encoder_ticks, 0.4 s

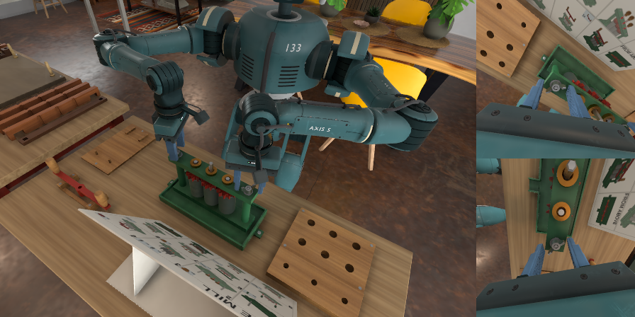R joints 93 39 -83 106 -86 98 -35, 436 -142 986, 1 0 -100, 98 22 1, 45. L joints 96 26 -87 92 95 -95 80, 474 80 988, 1 -1 -100, 23 -97 1, 45. Torso joints 361. Base. Camera 846 181 1475, -66 -24 -72, -38 92 5
3103,2494,1105,3258,1072,3158,1650,45,3139,2347,1057,3100,3130,973,2957,45,361,0,0,2048

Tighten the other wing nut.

3095,2489,1117,3254,1068,3170,1318,7,3137,2345,1058,3099,3129,969,3286,5,361,0,0,2048
